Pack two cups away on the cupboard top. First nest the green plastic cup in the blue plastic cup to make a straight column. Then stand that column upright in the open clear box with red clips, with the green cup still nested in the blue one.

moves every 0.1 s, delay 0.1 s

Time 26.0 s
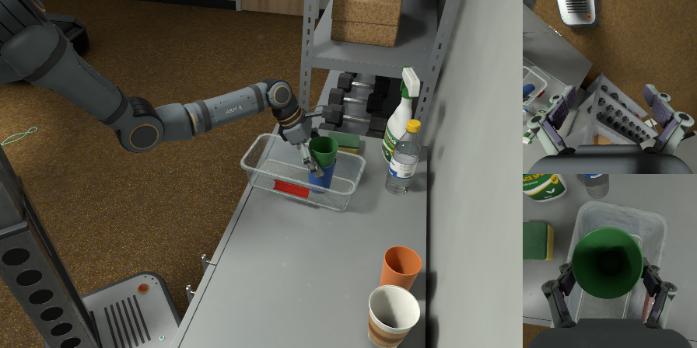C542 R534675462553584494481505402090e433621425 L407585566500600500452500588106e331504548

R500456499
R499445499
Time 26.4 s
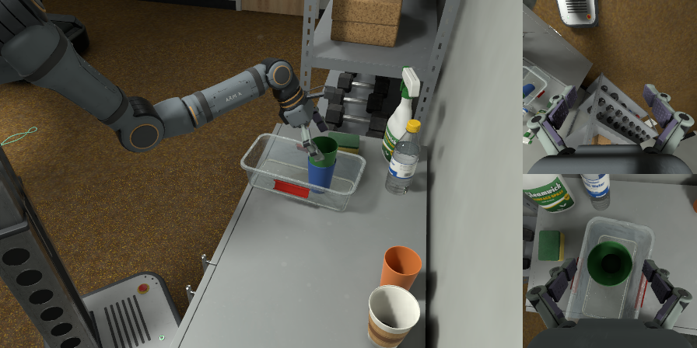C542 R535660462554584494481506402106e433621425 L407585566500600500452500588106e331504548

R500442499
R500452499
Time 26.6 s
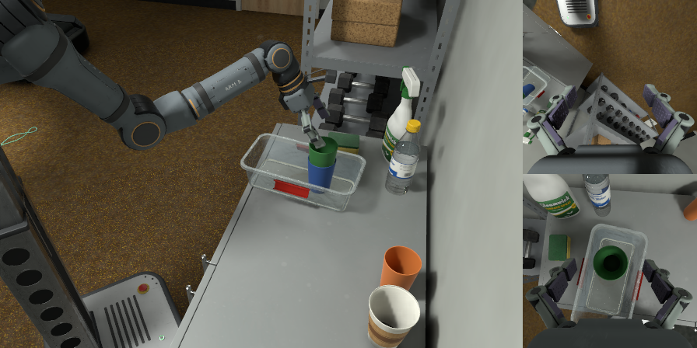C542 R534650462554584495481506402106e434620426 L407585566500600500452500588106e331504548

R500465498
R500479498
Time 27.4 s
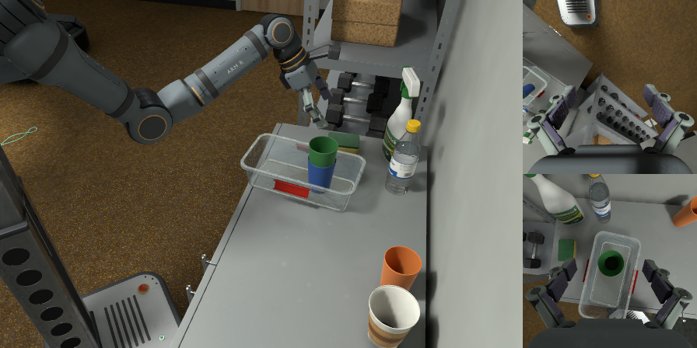C542 R535638462553584494481505402106e437618428 L407585566500600500452500588106e331504548

hold
hold
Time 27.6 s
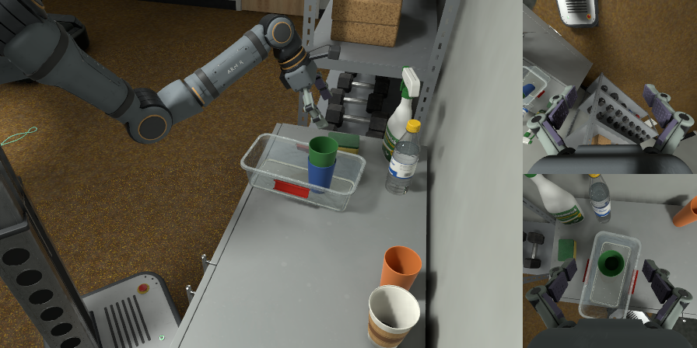C542 R535638462553584494481505402106e437618428 L407585566500600500452500588106e331504548

hold
hold
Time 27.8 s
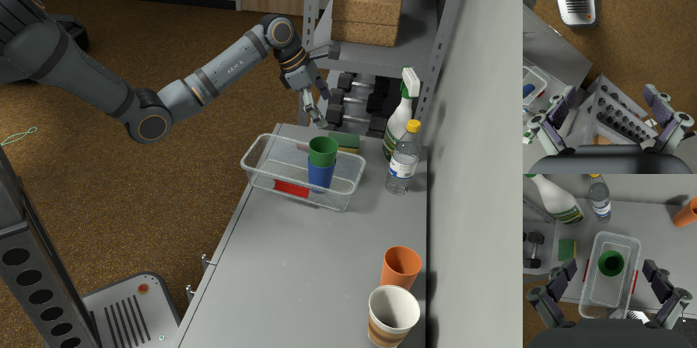C542 R535638462553584494481505402106e437618428 L407585566500600500452500588106e331504548

done
